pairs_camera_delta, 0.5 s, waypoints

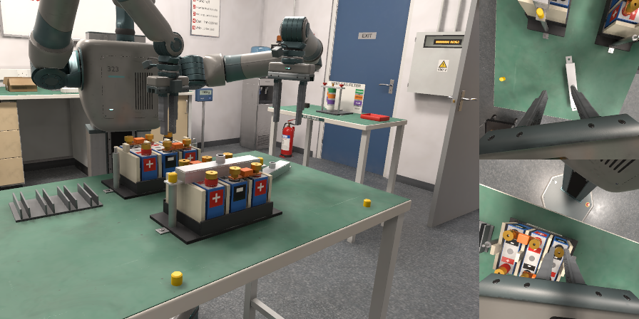R -224 -92 1188, -6 96 27, 62 -18 76, 23. L 144 -122 1149, -5 96 26, -87 -17 47, 60. Base. Camera 378, 5 -96 -26

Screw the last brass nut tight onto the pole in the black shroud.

R: position x=+1 y=+0 z=+1 rotation rx=-2.8 ry=+42.7 rz=+11.9 grip=+15 | L: position x=+0 y=+0 z=+0 | base forward=+0 left=-1 turn_left=+0.0
